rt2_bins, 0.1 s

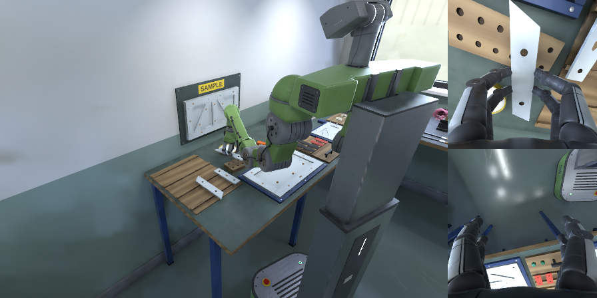R 150 -602 129, 0 0 -100, 0 100 0, 126, tips 18 -74 147, 18 74 147, -18 74 147, -18 -74 147. L 579 116 69, 1 0 -100, -46 89 -1, 33, tips 18 25 146, 18 -24 146, -18 -24 146, -18 25 146. Base. Camera -451 717 809, 76 -41 -51, -47 -88 0

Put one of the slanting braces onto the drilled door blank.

0 128 128 128 128 128 128 0 128 128 128 128 128 128 128 128 128 128 128 128 118 112 128 128 128 133 219 128 128 128 128 128 128 128 128 128 128 128 128 128 128 128
